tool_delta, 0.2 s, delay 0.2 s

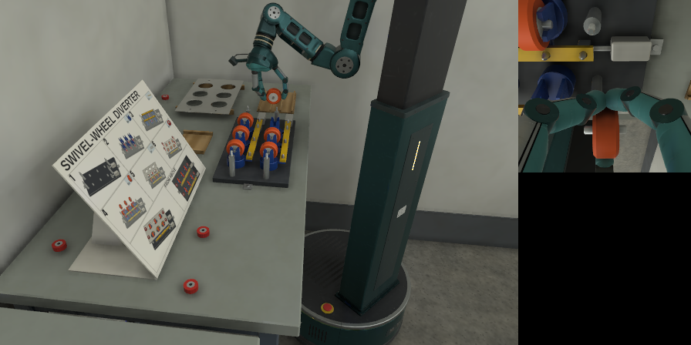R 23 503 1231, 11 99 0, 60 -6 79, 33, tips 0 -7 151, 8 5 152, -51 29 153. Base. Camera 632, 0 55 84, 100 -1 0

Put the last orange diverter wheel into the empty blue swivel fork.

R458447508500498500485t500504498i497499498m507496500 B500500500
